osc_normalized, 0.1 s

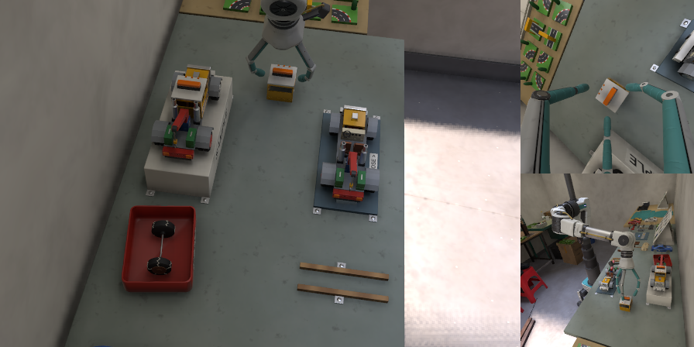R 698 -417 85, 9 -37 -92, -23 89 -38, 82, tips 0 -47 200, 41 24 200, -41 24 200. Camera 372 553 1016, 22 -58 -79, -92 -39 3

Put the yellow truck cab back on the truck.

[-0.005, -0.001, -0.055, 0.000, 0.000, 0.000, 0.06, 0.000, 0.000, 0.000, 0.000, 0.000, 0.000, 0.000, 0.000, 0.000]
